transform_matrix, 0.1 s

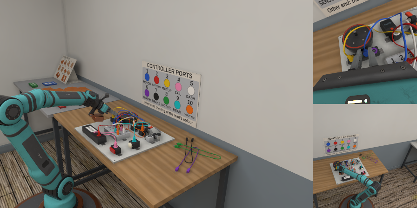R 527 34 99, 76 -25 -60, -31 -95 0, 19. Base. Camera -463 -1189 725, 72 61 -33, 66 -75 3
matrix: 0.572 -0.314 0.758 0.527 -0.190 -0.949 -0.250 0.034 0.798 -0.001 -0.603 0.099; gripper: 0.019
base: 0.000 0.000 0.000

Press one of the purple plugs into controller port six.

matrix: 0.559 -0.522 0.644 0.513 -0.348 -0.853 -0.389 0.036 0.753 -0.007 -0.659 0.162
